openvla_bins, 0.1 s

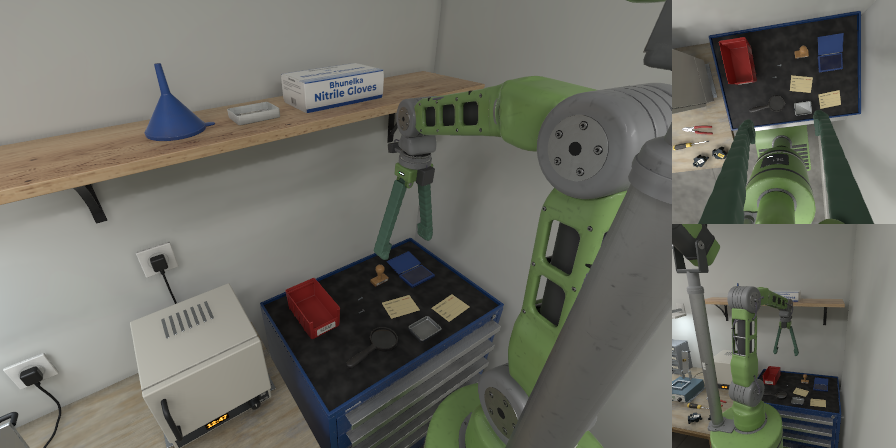R 172 46 900, 0 82 58, 85 -31 43, 120. Camera 902, -3 -83 -55

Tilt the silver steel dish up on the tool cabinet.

137 142 136 129 127 128 212
